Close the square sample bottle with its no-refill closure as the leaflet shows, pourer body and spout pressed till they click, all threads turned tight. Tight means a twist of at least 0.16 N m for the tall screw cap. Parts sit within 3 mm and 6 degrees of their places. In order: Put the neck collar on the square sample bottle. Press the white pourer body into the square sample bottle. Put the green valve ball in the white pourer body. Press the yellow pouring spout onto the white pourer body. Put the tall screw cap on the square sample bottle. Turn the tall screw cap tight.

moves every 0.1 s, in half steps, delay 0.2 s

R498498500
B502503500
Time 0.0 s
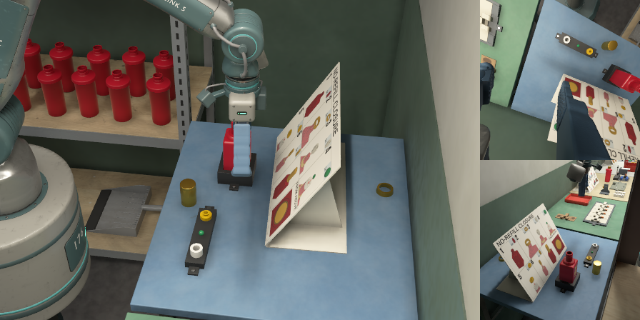C540 R500712505500600500502500600090e415601505

B508511500
B516522500
B523532501
B529540501
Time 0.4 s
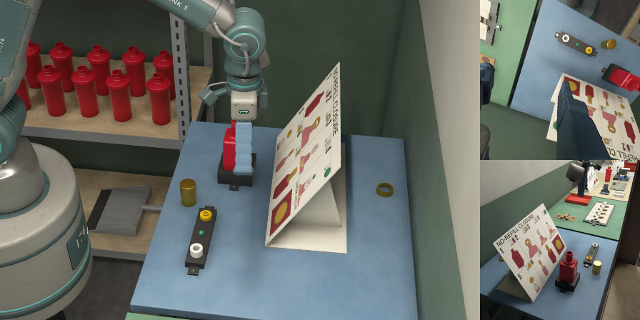C540 R502711507500600501502499600090e417602507

B533547501
B536550500
B537551501
B536549501
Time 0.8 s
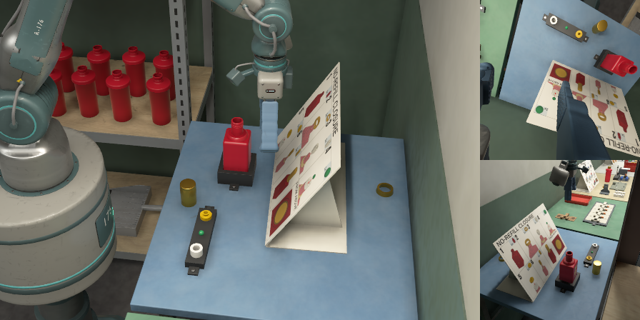C540 R516712526500600501502499600090e429602523

B532545501
B527538500
B521529500
B514519500
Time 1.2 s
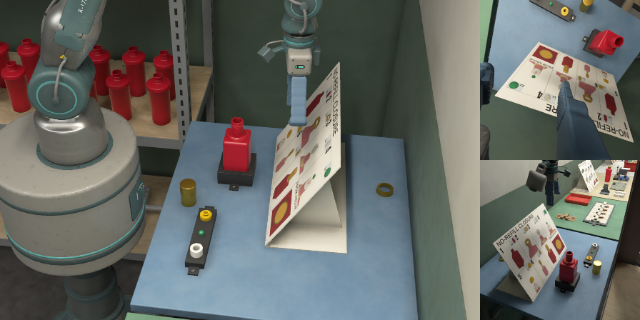C540 R531712547500600500502500600090e445601544

hold
hold
hold
hold
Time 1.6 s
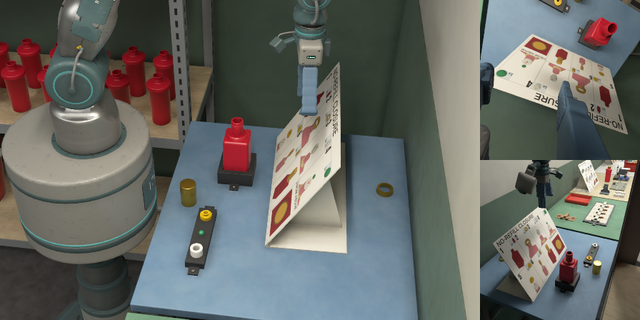C540 R536712553500600500502500600090e451601552

hold
hold
hold
hold
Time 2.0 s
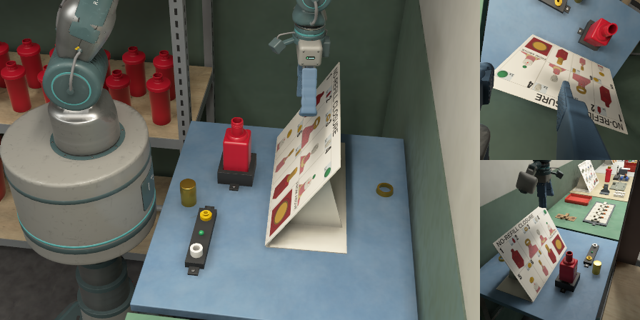C540 R536712553500600500502500600090e451601552

R516498492500500500463
R538500483
R566504477502500500500
R586510478504500498500
R596522488504498498500
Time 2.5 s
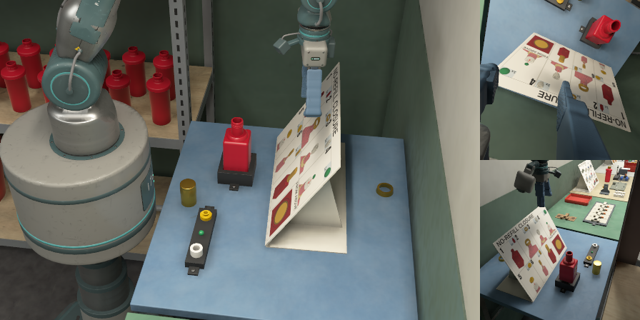C540 R540712551500600500502500600076e455603552

R594534497504498500500
R586548510504500498500
R578558518504500498500
R569568524504498498500
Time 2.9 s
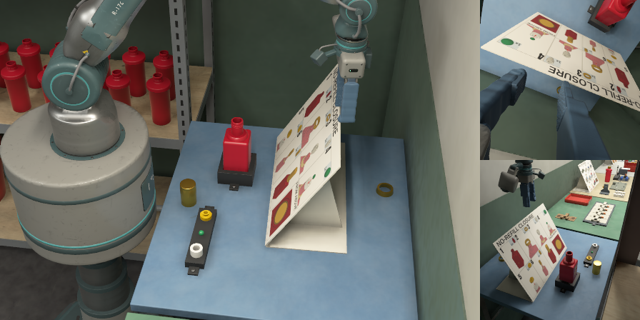C540 R560717548499600504501496600053e472614549

R563576528506498498500
R553582531506498498500
R547584531506498496500
R541588531506498496500
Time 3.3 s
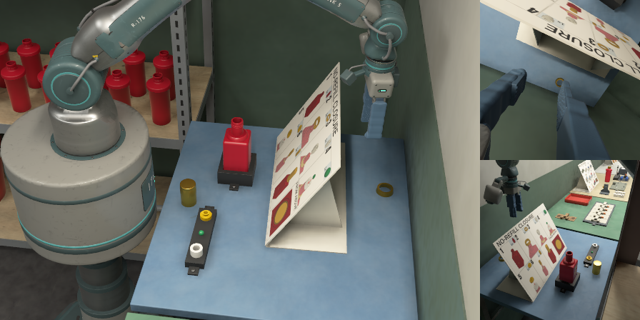C540 R575732553499600507501493600053e487629550

R537590531506500498500
R535594531506500498500
R531594531
R525594529504498498500
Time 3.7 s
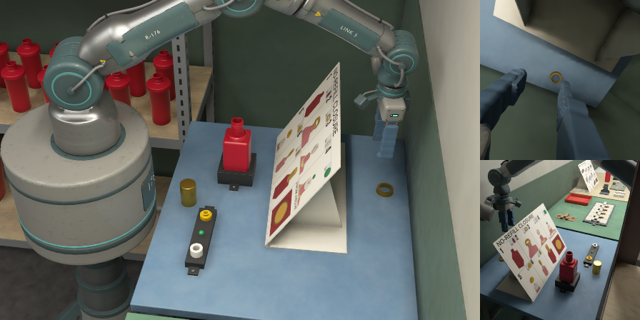C540 R585751559499599511499489599053e499645552

R523592529504498498500
R519580525504500498500
R513564522
R506542514502500498500
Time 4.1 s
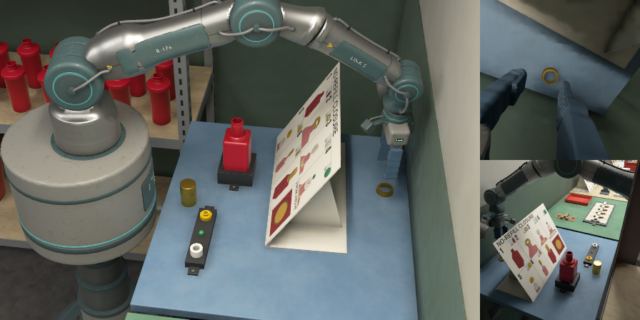C540 R591772565499599514499486599053e506663554

R502528508
R500512504
hold
R498496500
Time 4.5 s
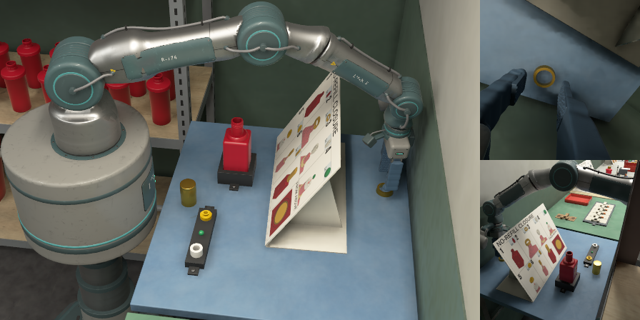C540 R594783569499599515499484599053e509673555

hold
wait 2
R496496500
R496494500
R496494500
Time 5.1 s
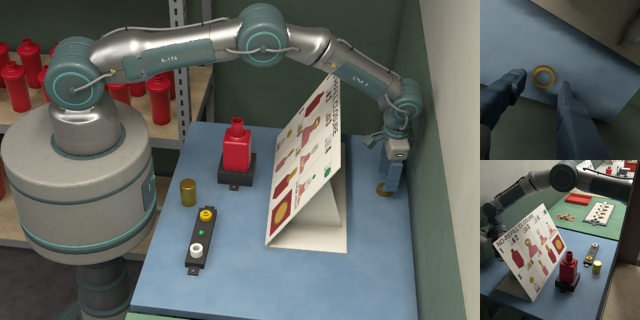C540 R594783569500599516499484599053e509673555

hold
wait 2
R498508496
R496520494
R496528494
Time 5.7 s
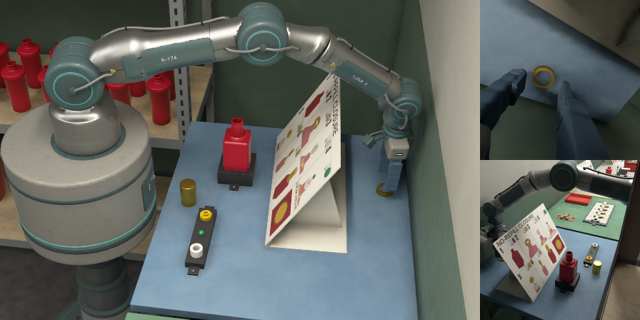C540 R594783569500599516499484599053e509673555

R498528496
R498524498
R496518498500500500494
R496508496
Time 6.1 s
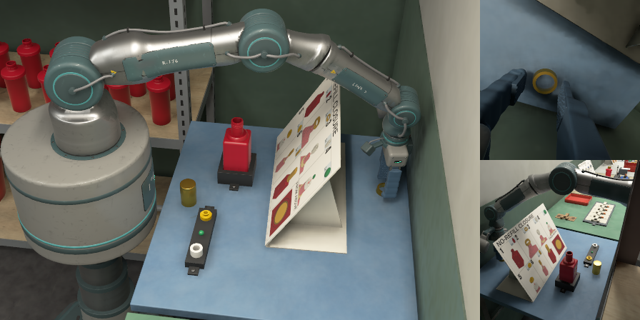C540 R594788568500599516499484599053e510677555

R498502494
hold
hold
R498496500500500498491
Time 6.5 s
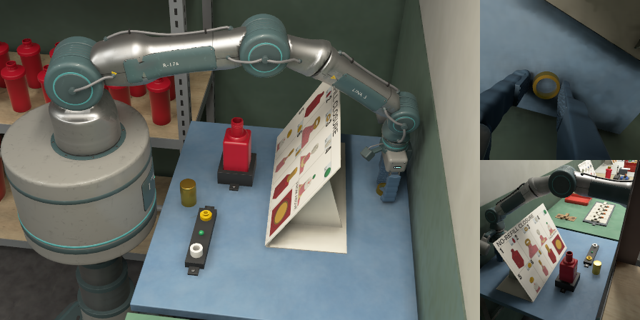C540 R593791567500599516499484599047e510679555

hold
hold
hold
R496488498
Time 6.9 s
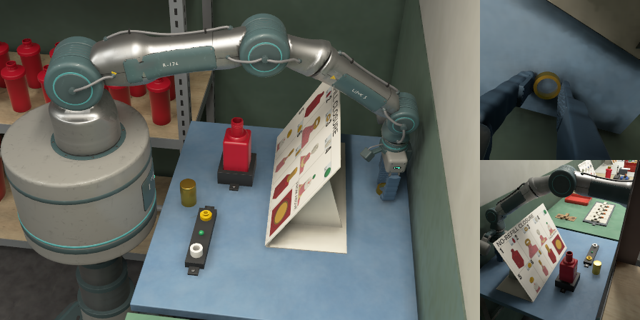C540 R593792567500599516498484599041e510679555

R496478498
R496460500
R492444502
R490418504
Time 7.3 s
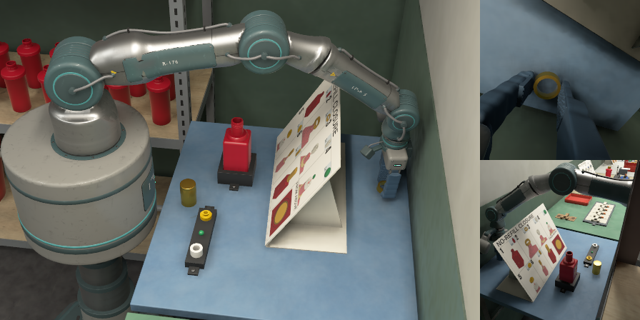C540 R593789567500599516498484599041e510677554

R486400506
R482392507
R478394509
R476394509
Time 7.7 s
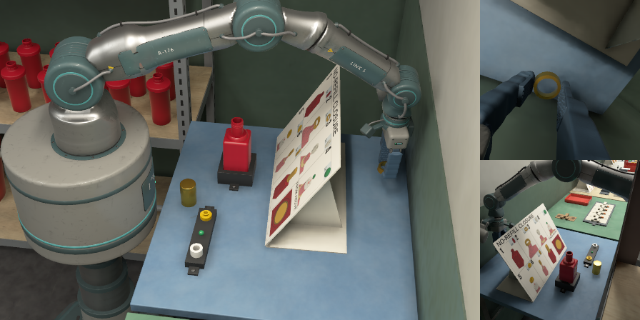C540 R592771568501599516499484599041e507664555

R474394509
R470396509
R466398509
R460398511
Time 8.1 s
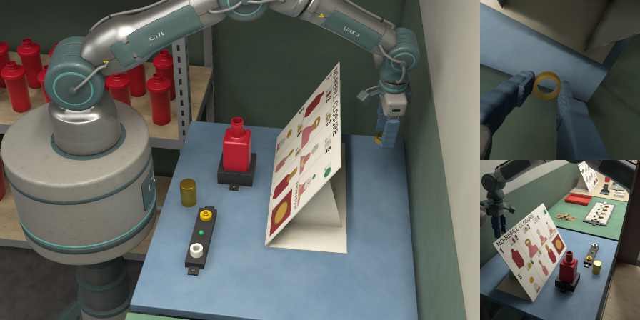C540 R587748570501599516499484599041e500647556

R454402512
R446408514
R435418516
R421432519
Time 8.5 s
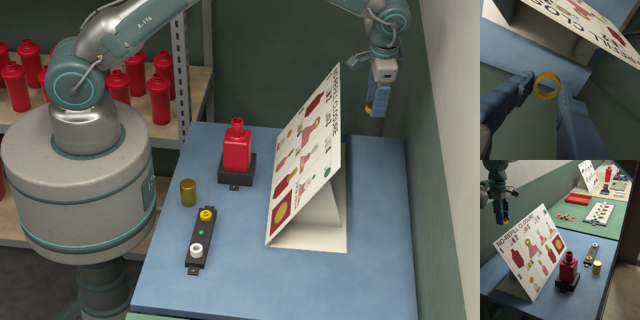C540 R579727573501599516498484599041e489631557

R409450521
R401470521
R397490522
R395508520
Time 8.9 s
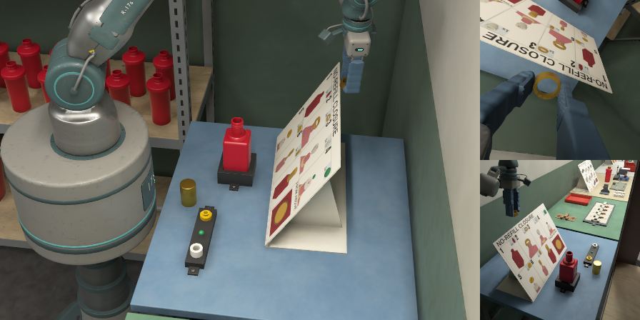C540 R561715577501599516498484599041e474616558

R397518520
R399526517
R399532517
R401536517
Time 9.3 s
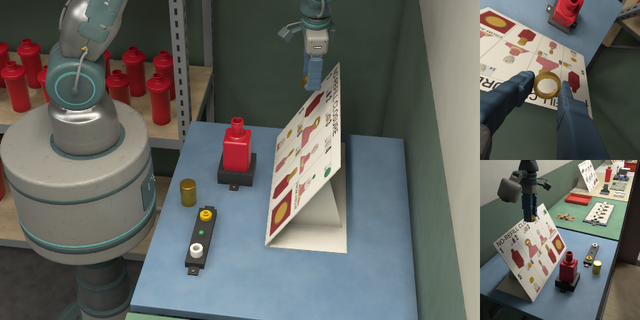C540 R539717581501599515498485599041e458605559

R402540515
R406548513
R412552511
R428550508
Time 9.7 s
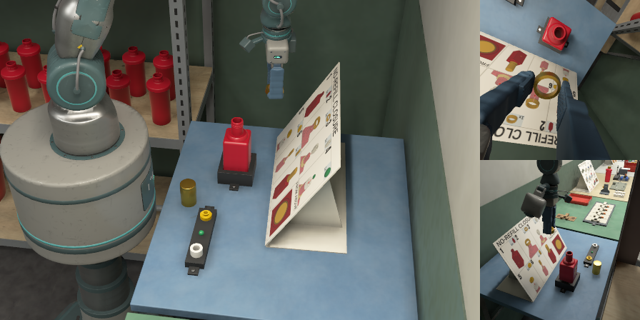C540 R518726585501599515499485599041e447600560

R446544506
R466534505
R480524503
R490510500
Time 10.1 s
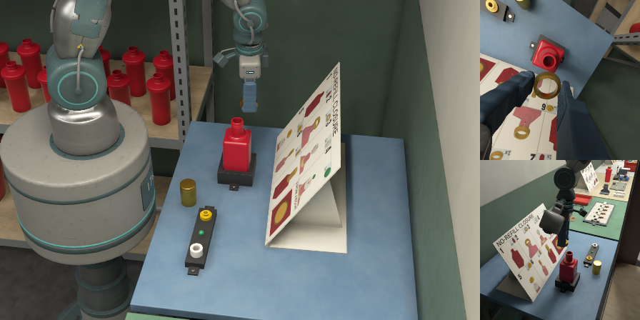C540 R505736587500599515499485599041e444599561

hold
hold
R498498498
hold
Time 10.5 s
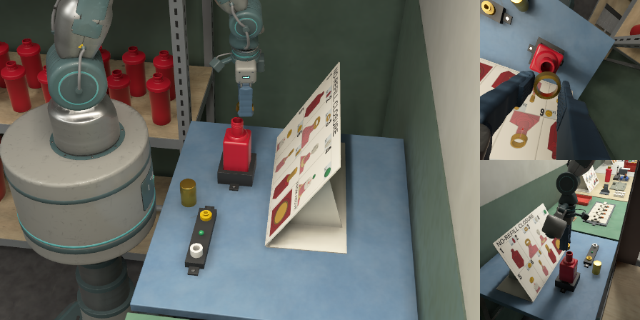C540 R503739587500599515499485599041e446600562

hold
hold
R498498500
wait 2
R498498498
hold
R494504496
R484512495
R478518493
R478522493
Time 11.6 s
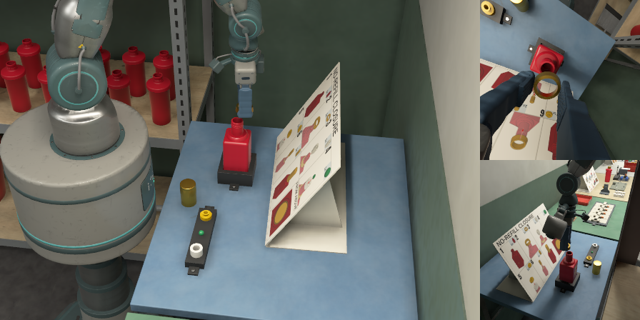C540 R503740587500599515499485599041e446600562

R484522495
R492518498
R494514498
R496512498
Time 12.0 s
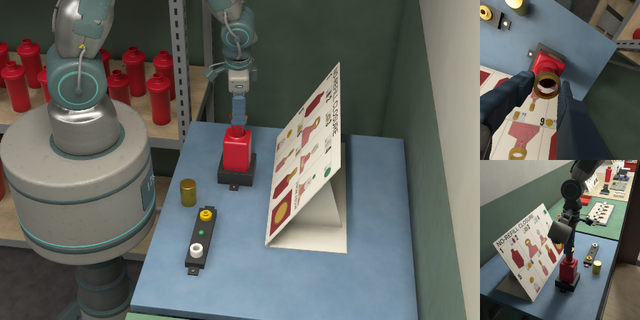C540 R499745585500599515499485599041e448601562

R498512500
R500514500
R500516500
R500520498
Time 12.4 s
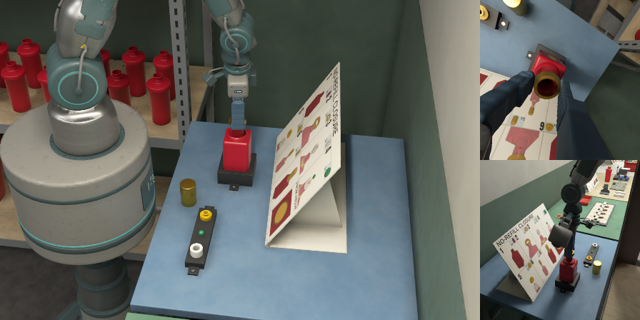C540 R499748585500599515499485599041e451602563

R498524498
R498524500
R498520500
R500514500
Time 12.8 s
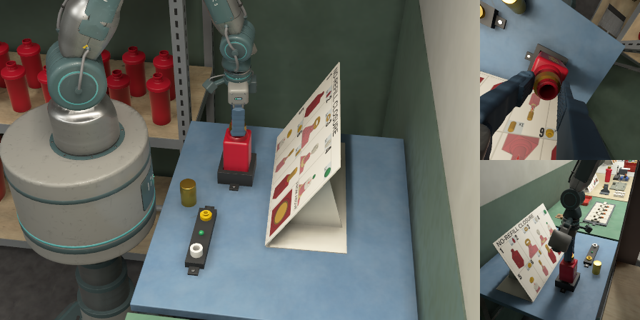C540 R499753585500599515499485599041e455604564

R500508500
R498504500
R498504500502498500500
hold
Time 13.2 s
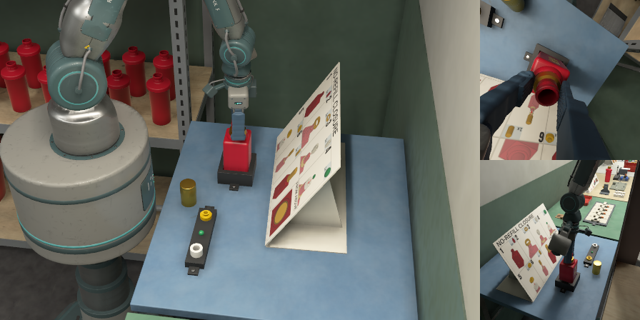C540 R499756585500599515499485599041e458606565

hold
hold
R498502500500500500510
R498502500500500500509
hold
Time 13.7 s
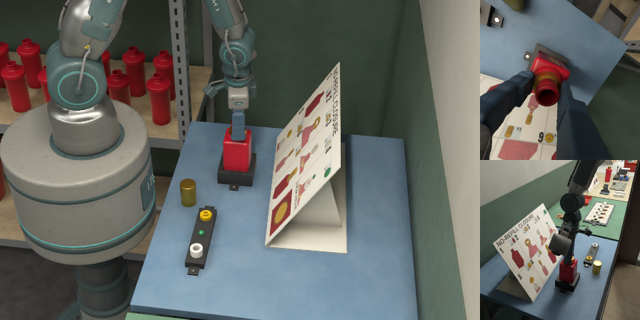C540 R499756585500599515498485599041e459606565

hold
hold
hold
hold
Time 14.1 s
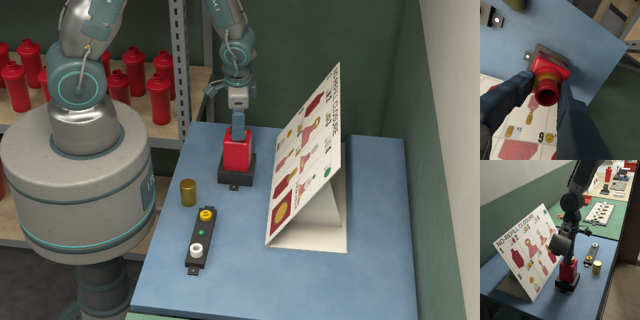C540 R499756585500599515498485599042e459606565

R498498498
R498496498
R498494502
R498484502
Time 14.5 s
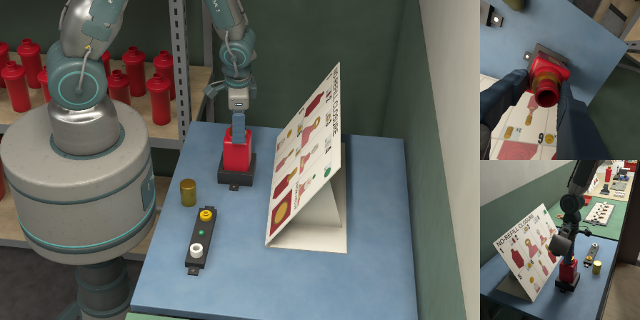C540 R499757586500599515498485599050e459606565

R498474500
R496454498
R498432498
R498428498
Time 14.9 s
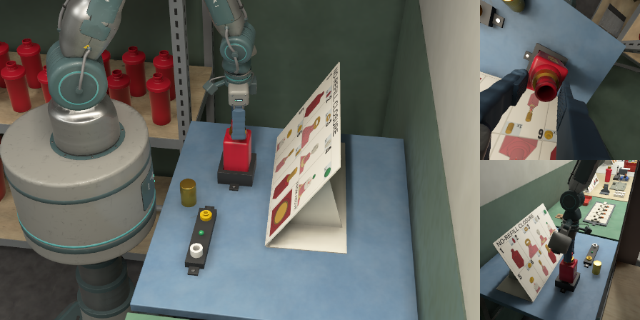C540 R499753586500599515498485599050e456605565

R498444500
R498468500
hold
hold
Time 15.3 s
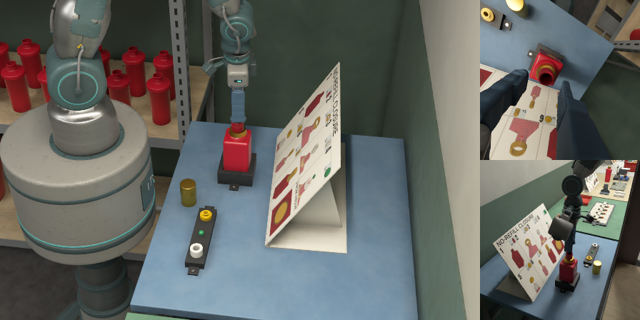C540 R499740586500599516498485599050e444599561

hold
hold
B497500500
B488500500
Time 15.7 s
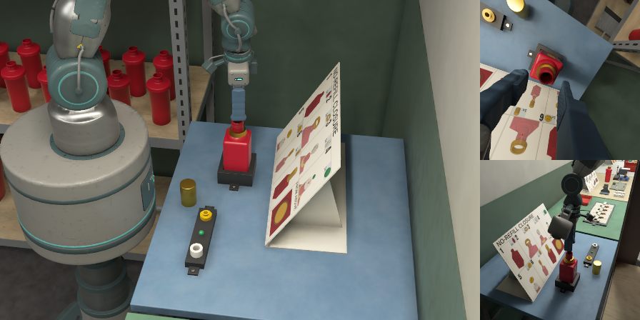C540 R499740586500599515498485599050e443599561

R496496498 B475499500
B462499500
B451498499
B443498499
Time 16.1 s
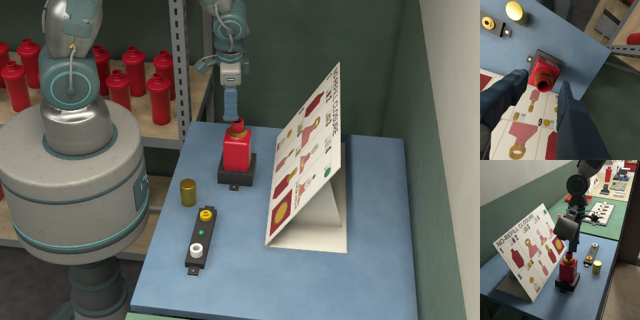C540 R492740586500599515498485599050e438599561

B438498500
B437498500
B439498499
B444498499
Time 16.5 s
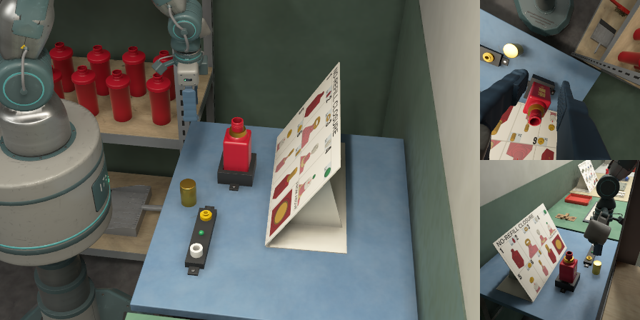C540 R466739585500599515498485599050e414599561

B451499500
B462499500
B474499500
B488500500
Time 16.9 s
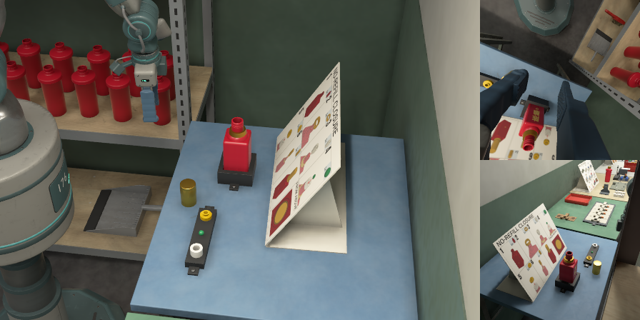C540 R444739585500599516498484599050e391599561

hold
hold
hold
hold
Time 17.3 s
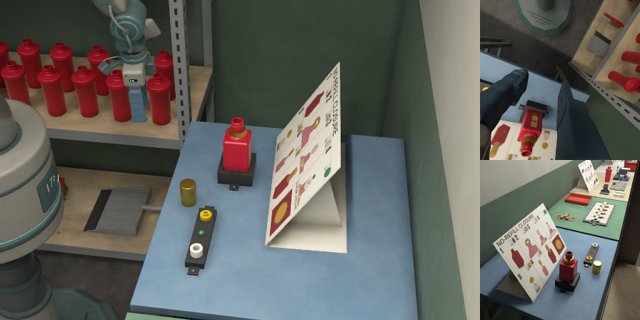C540 R439740585500599515498485599050e384599561

R503498482500500500490
R515504462
R528516435498500500500
R533526419496500500500
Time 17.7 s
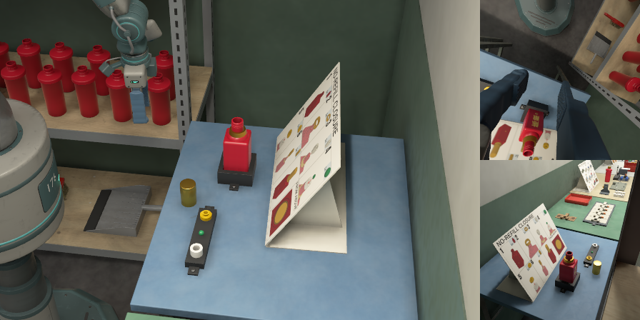C540 R440740583500599515499485599050e384599560

R535536413494500500500
R536542415494500498500
R536546417492500498500
R534548417492500500500
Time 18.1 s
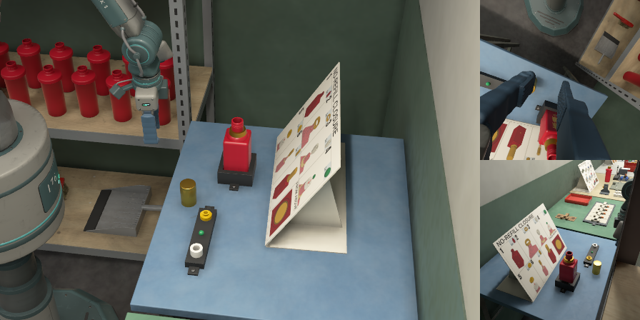C540 R448746566499599513498487599040e393602555

R534550417492500498500
R535550417492500498500
R535550420492502498500
R535552420492500500500
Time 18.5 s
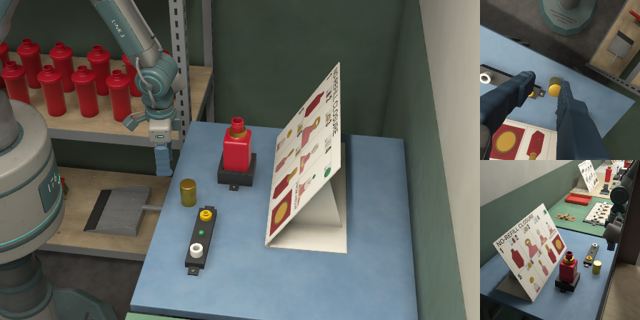C540 R456757548500600509498491600040e406609548

R533552418492500500500
R534550418492500498500
R536546418492500498500
R536544420492500498500
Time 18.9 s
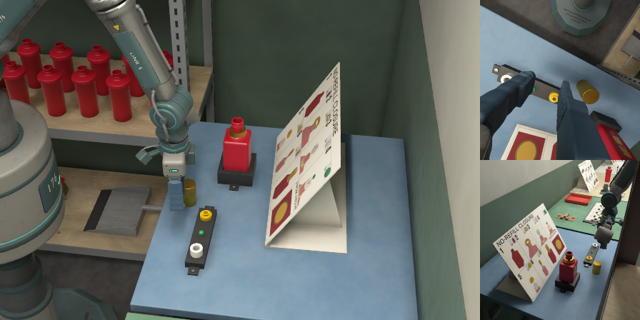C540 R464769531499600505499495600040e417619538

R531536430
R525526442
R517514458
R510508474496500500500
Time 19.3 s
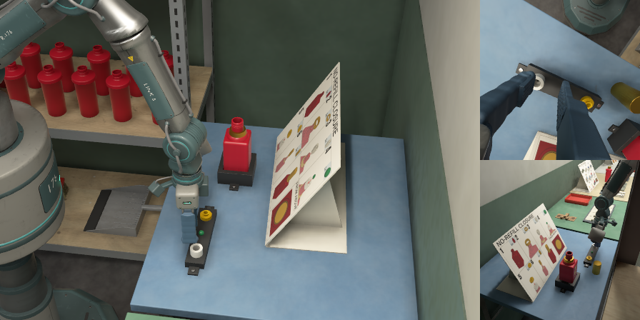C540 R471778515500600502498498600040e425629529

R504502488
hold
hold
hold
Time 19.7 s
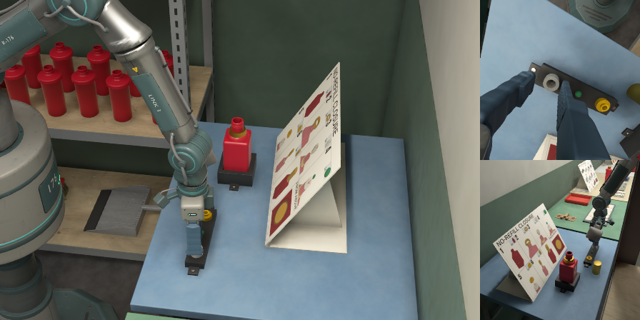C540 R473780509500600500498500600040e427633525

hold
hold
R498496506
hold
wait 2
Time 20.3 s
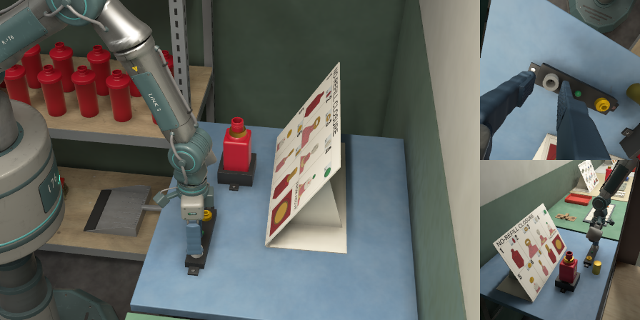C540 R473780510500600500498500600040e427633525

R500506500
R500516498
R500522498
R500522500500500498500
R500520502
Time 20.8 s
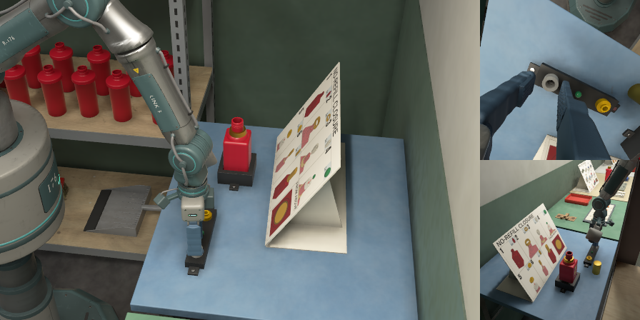C540 R474782510500600500498500600040e428634525

R498516502500500500494
R498510498
R500502496
hold
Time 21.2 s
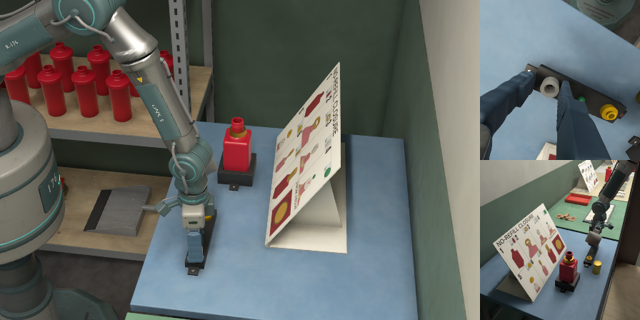C540 R474787509500600500498500600040e430638524

R498498502
R498498502500500498486
hold
hold
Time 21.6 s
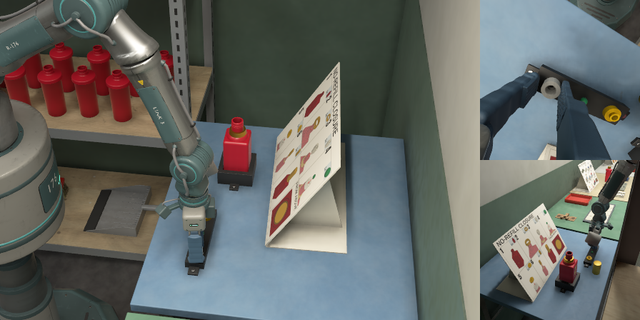C540 R474787509500600500498500600034e430638524

hold
R498498502500500500491
hold
hold
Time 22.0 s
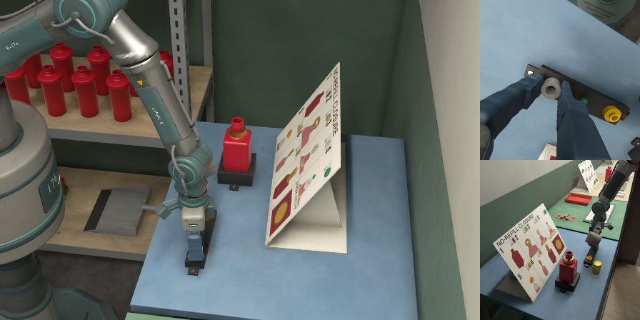C540 R474787509501600500498500600027e430638523

R498490502
R498482502
R498470502
R498460504
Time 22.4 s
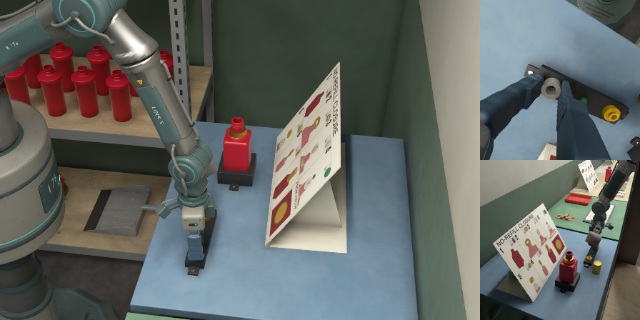C540 R474786509501600500498500600027e430638524

R502446516
R507434532
R513426556
R519424574
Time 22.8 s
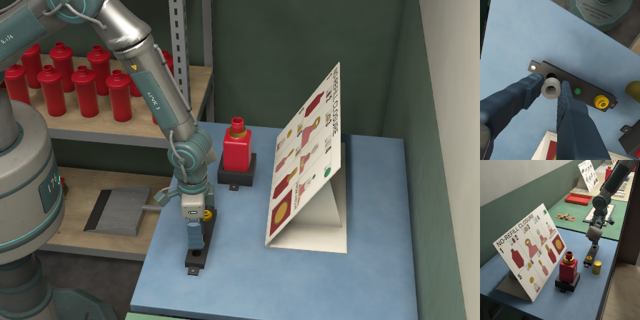C540 R475777511501600500498500600027e426632526

R523426586
R524430590500496502500
R524434592500476502500
R523440593502454500500
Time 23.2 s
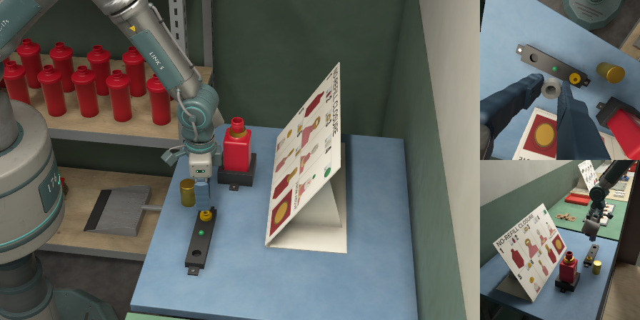C540 R479761527501600500498500600027e420622537

R522448586502434500500
R521454578502420500500
R518462572502416501500
R518466569502416501500
